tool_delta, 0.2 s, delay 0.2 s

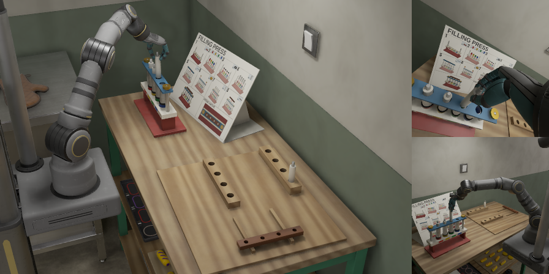R -180 811 1823, -4 97 24, 99 2 11, 13, tips 13 26 105, 18 53 105, 4 51 105. Base. Camera 1085, 0 54 84, 100 0 0

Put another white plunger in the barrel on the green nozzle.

R499501507500500500487t500512497i500492497m499496498 B500500500
